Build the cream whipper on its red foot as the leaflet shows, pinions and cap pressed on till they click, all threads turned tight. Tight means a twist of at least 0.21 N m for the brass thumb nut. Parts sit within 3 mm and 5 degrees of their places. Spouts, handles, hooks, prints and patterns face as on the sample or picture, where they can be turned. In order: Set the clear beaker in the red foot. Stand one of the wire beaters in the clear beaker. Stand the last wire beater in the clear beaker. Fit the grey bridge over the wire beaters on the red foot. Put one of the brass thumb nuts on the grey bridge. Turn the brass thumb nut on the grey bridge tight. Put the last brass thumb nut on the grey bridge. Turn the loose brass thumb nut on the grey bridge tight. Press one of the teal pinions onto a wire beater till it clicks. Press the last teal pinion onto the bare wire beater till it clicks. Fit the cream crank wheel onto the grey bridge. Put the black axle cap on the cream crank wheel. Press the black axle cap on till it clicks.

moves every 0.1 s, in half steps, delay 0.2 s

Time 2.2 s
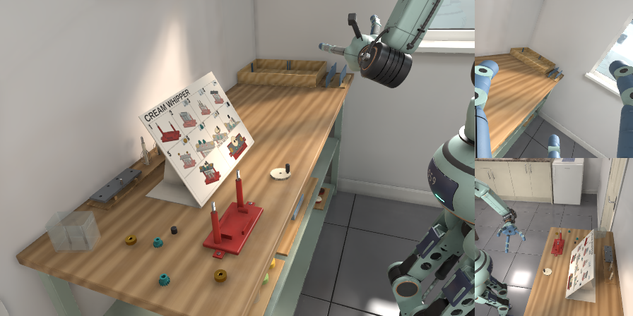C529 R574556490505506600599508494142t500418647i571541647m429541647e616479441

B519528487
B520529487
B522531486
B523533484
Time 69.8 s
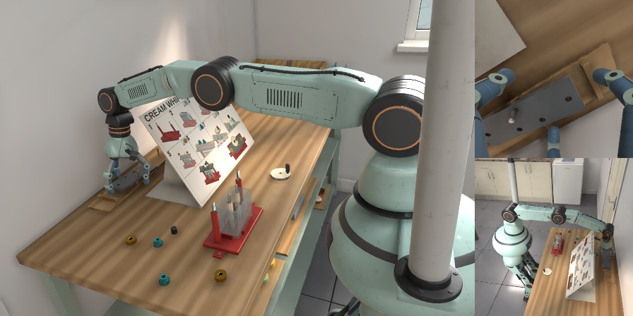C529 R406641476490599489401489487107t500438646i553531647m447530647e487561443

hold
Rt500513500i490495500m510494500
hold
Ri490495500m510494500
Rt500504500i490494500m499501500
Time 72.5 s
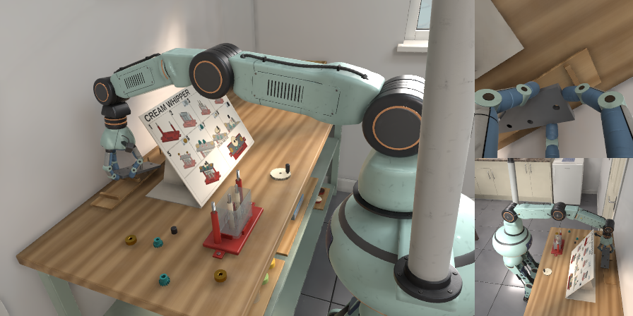C529 R406629471490599490401489492050t500471646i516511643m455522646e488548440

R494462426496534494500
R496474436496534494500
R495478442498536495500t499515494i494494497m519484495
R497480443498538495500
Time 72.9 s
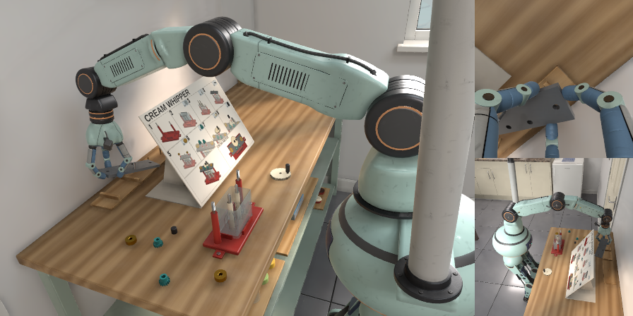C529 R404621456491599490401493516050t500471646i517510644m455522646e488536431

R499482444498536495500t499515494i495494497
R499484444499536493500t499514494i496494498
R499484444499536493500
R499486444498536495500t499515494i497495499m520484495
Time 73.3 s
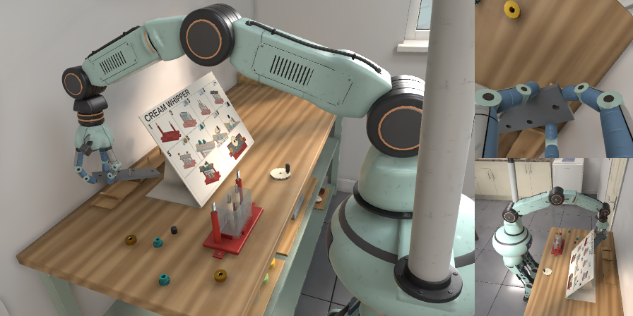C529 R404617443493599491410497543050t500471646i517510644m455522646e488530424

R500486440498536495500
R502486441498536495500t499515494i498496499
R504486442498538495500
R506488443498538495500
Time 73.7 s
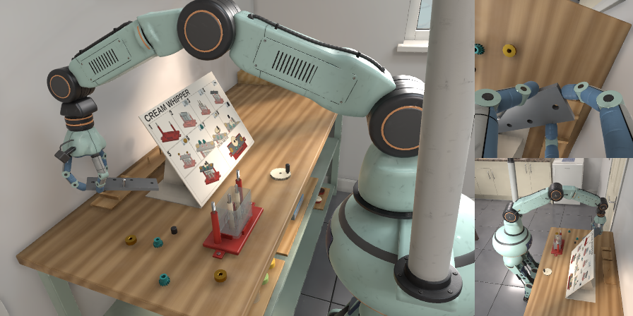C529 R404614431494599492424501565051t500470646i518509644m455522646e488525418

R508490444498538495500
R510490443498536495500
R513492442499536493500t499513496i486495493m520486496
R516492443499536493500
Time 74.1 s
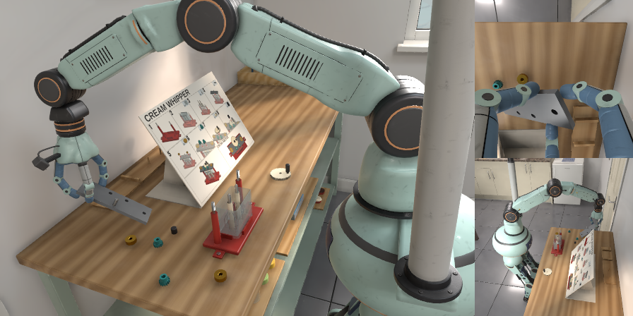C529 R405612418495600492446504584048t500471645i516506643m455523646e489521412

R524494447498536495500t499513495i491498495m520484495
R533496451500538496500t499513495i498500500m520482495
R539498457500538496500
R544500466500536496500
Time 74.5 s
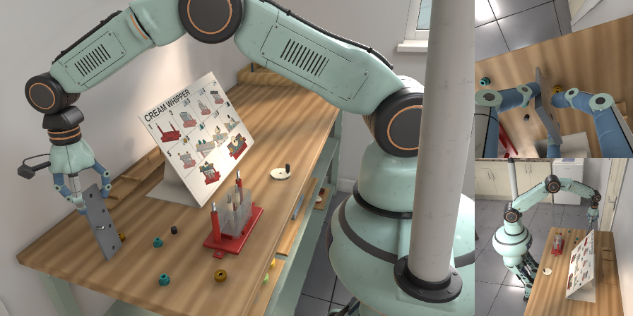C529 R410611407497600493471506596040t500472645i505503638m457525646e492515406

R550502475500536496500t499512495m519482495
R555504487500536496500
R557504497498536495500
R558504504498538495500
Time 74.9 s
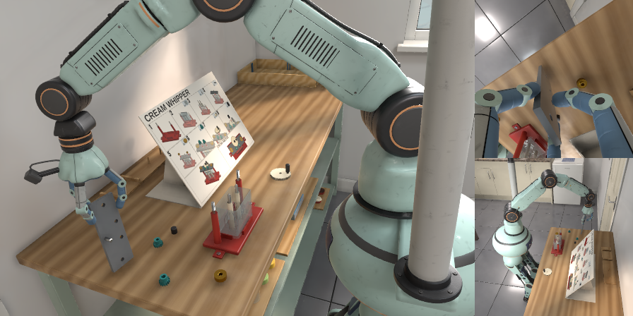C529 R421612401498600494499506600040t500472645i505503639m457525646e497507403

R557506510500538496500
R557504515500536496500
R555504520501536494500
R553502524503536495500
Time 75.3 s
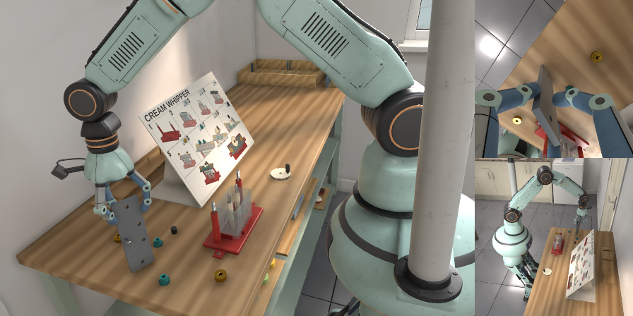C529 R434613403500600494527506596040t500472645i505503639m457525646e504500404

R554502526503536495500
R552500525500536496500
R551500527500538496500
R550498529502538496500
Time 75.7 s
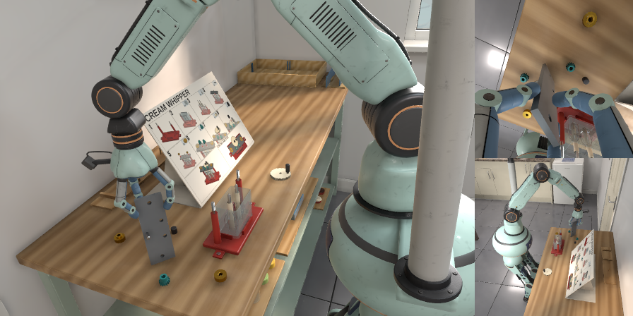C529 R445614408501600495552504585040t500472645i505503639m457525646e510495406

R551496532503536495500
R550496534503536495500
R547496532502536496500
R548494534502538496500
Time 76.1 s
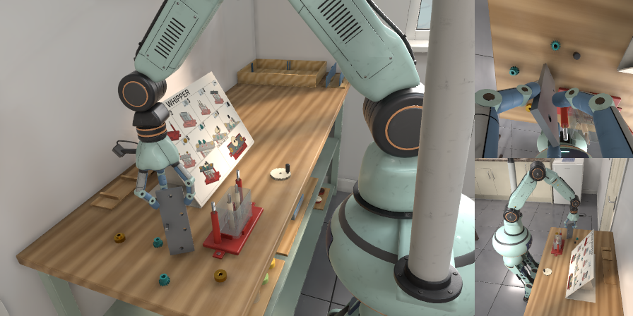C529 R456614415503600496574501567040t500472645i505503639m457525646e516490409

R548494534502536496500
R550494535503536495500
R549494537503538495500
R550492540502538496500
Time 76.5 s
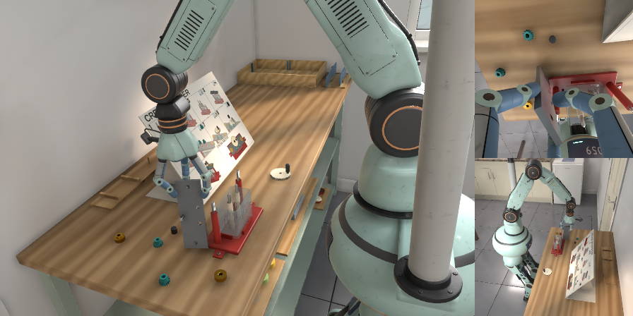C529 R467613422504600496590498544040t500472645i505503639m457525646e522487412

R556492545503536495500t499511497
R564494551503532495500
R568496556502524496500
R562502550502516496500
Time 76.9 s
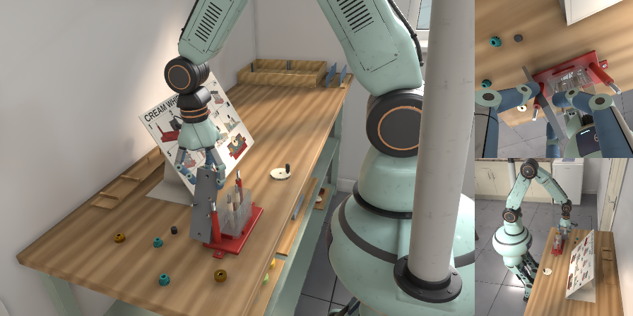C529 R478612432505600497598496518041t500471646i505503639m455522646e528483414

R541510534502508496500t499513495i500500499m521487495
R523512520t499513495i502500500m520488496
Ri500498499m521489496
Rt499512496i498496497
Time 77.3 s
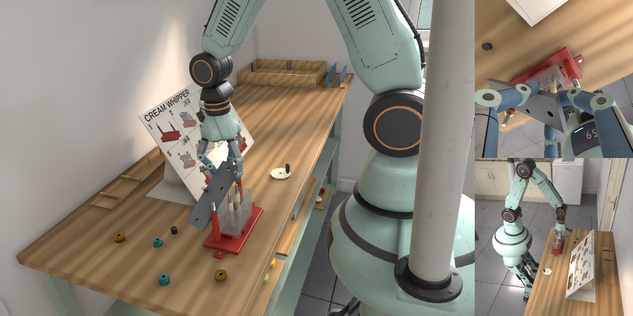C529 R488613440505600497600495508045t500470646i509506641m454521646e532482417

Rt499512496i497495496m521490496
hold
R500494500501500498500t499512496i496494496m521491496
R498482499501504498500
R495472502501504498500t499512496m521492497
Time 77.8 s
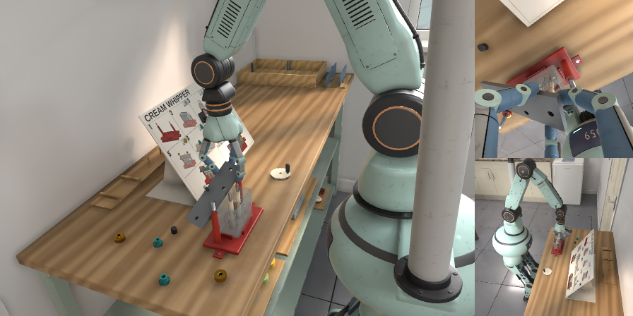C529 R488613440506600497600494508045t500470646i510505641m454521646e532482417

R488472505500502500500
R480478508500500500500
R473482509500498500500
R472488511500496500500t499512496i496498497m516486496
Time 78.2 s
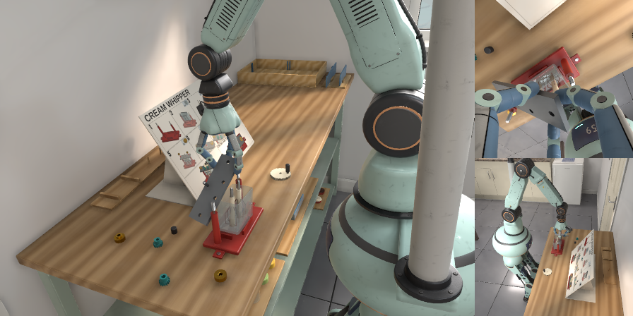C529 R486608441506600497600494505042t500471646i509502640m459526646e534481416

R471488513500496500500
R472490511500496500500m513485497
R473490509500496500500
R481492506t500513495i498502500m514483496
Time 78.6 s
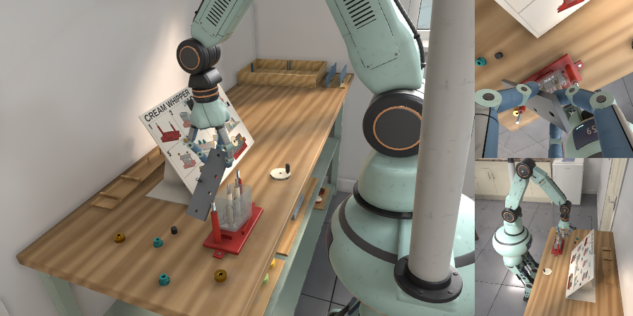C529 R480605444506600497600494507041t500471646i507501638m460526646e532483417

hold
R499498502
hold
Rm513482496
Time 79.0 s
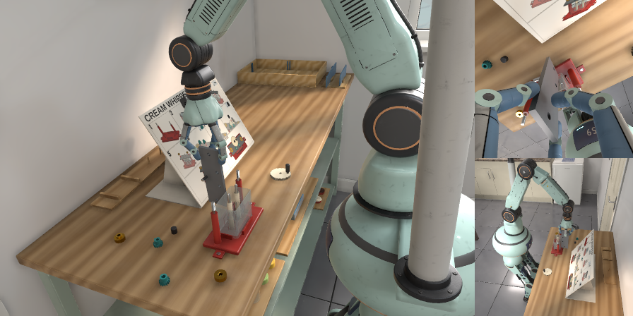C529 R477604445506600497599494508039t500471646i505503638m459526646e530483418

hold
hold
R505500509500498500500
R509500522
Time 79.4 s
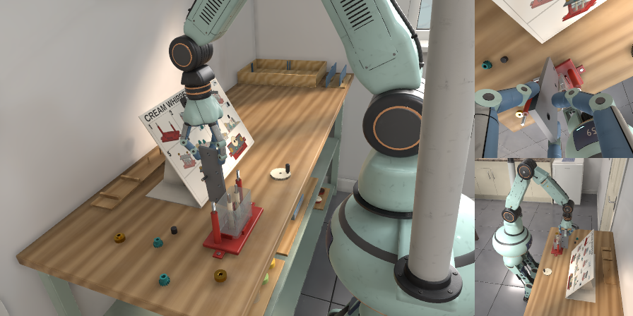C529 R477604445506600497599494508040t500471646i505503638m458525646e530483418

R514500536500498500500
R517500544500498500500
R520500550500496500500
R523500553
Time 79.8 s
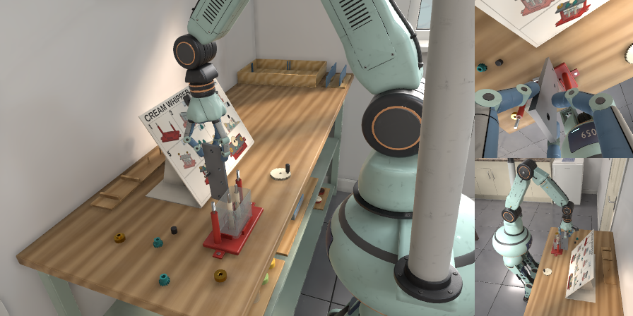C529 R480605452506600497599494510040t500471646i505503638m458524646e531484420

R526500555500496500500
R531500555
R535502551501496498500t500512496m514482496
R539502548501496498500
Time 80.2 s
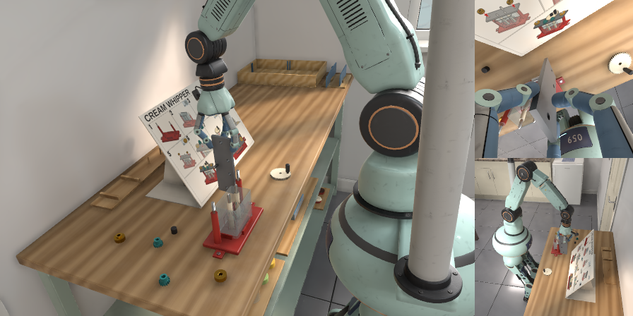C529 R486605464506600497599495513040t500471646i505503638m458524646e532484425

R541502544500496500500
R543502543
R546504543501496498500
R546504543
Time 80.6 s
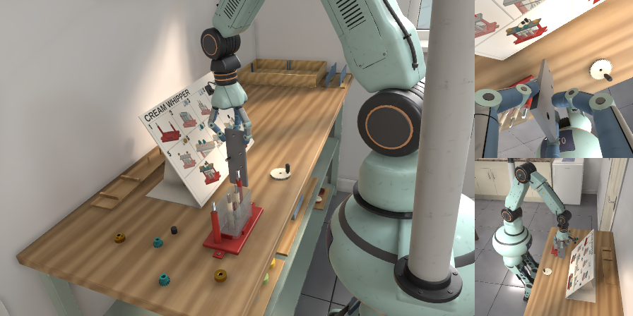C529 R494606473506600497599495515041t500470646i505503638m456523646e535485429

R544502542502496501500
R544502542502496501500
R544502542
R542504541501496498500
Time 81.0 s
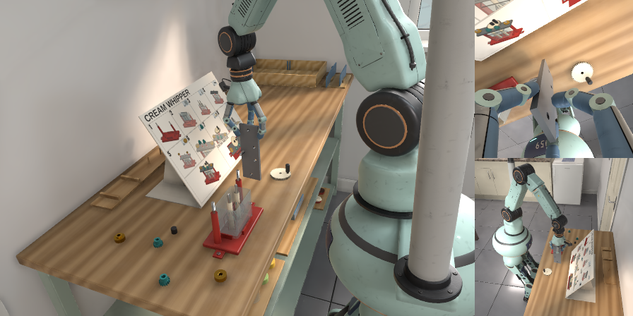C529 R504607483506600498598495518041t500470646i505503638m456523646e538485433

R540502537
R533502532500498500500
R526502524500498500500
R518502518
